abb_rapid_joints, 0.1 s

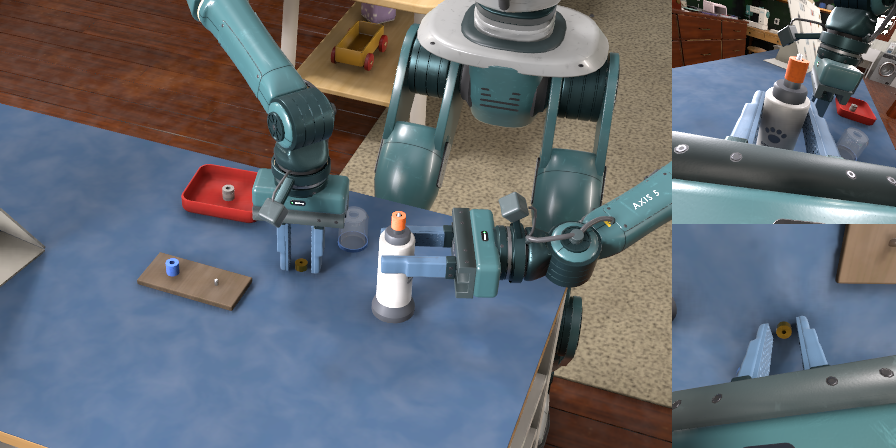R joints 90 30 -107 78 -87 72 -140, 537 -167 13, 1 0 -100, 14 -99 0, 28. L joints 56 24 -74 67 -13 35 -109, 579 -44 91, 26 -97 0, -97 -26 0, 40. Torso joints 322. Camera 1569 158 913, -76 -21 -61, -27 96 2
T_ROB_R: MoveAbsJ [89.7,29.8,-107.5,78.2,-86.9,72.4,-140.2], vmax, fine, tool0;
T_ROB_R: g_MoveTo 27.6;
T_ROB_L: MoveAbsJ [56.0,23.9,-74.2,66.9,-13.0,35.2,-109.3], vmax, fine, tool0;
T_ROB_L: g_MoveTo 40.2;
Set_torso [322.0];

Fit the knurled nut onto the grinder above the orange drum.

T_ROB_R: g_MoveTo 0.0;
T_ROB_L: g_MoveTo 0.9;
